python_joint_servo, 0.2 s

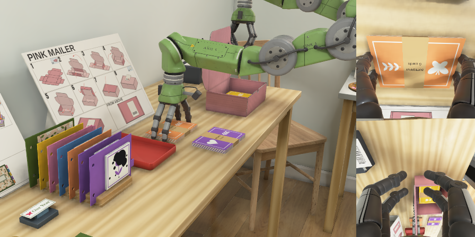R joints 21 30 62 12 135 139 -71, 597 -353 963, -3 16 -99, -100 0 3, 30, tips 19 -23 146, 18 23 147, -18 23 147, -18 -23 147. L joints 3 18 39 37 38 -115 -54, 605 223 790, 1 1 -100, 0 100 1, 126, tips 18 80 143, 18 -81 143, -18 -80 143, -18 81 143. Torso joints 689. Base. Camera 25 1335 1278, 42 -84 -34, -89 -46 2
right.servo_j([0.358, 0.524, 1.087, 0.213, 2.355, 2.435, -1.247])
right.gripper.move(0.030)
right.move_thumb(0.019, -0.023, 0.146)
right.move_index(0.018, 0.023, 0.147)
right.move_middle(-0.018, 0.023, 0.147)
right.move_ring(-0.018, -0.023, 0.147)
left.servo_j([0.047, 0.321, 0.680, 0.648, 0.661, -2.012, -0.950])
left.gripper.move(0.126)
left.move_thumb(0.018, 0.080, 0.143)
left.move_index(0.018, -0.081, 0.143)
left.move_middle(-0.018, -0.080, 0.143)
left.move_ring(-0.018, 0.081, 0.143)
torso.move(0.689)
base.move(0.000, 0.000, 0.000)

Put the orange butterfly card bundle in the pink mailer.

right.servo_j([0.358, 0.525, 1.086, 0.212, 2.355, 2.434, -1.247])
right.move_thumb(0.019, -0.023, 0.147)
left.servo_j([0.047, 0.321, 0.678, 0.649, 0.659, -2.009, -0.951])
left.move_thumb(0.018, 0.052, 0.151)
left.move_index(0.018, -0.034, 0.151)
left.move_middle(-0.018, -0.030, 0.152)
left.move_ring(-0.018, 0.031, 0.152)
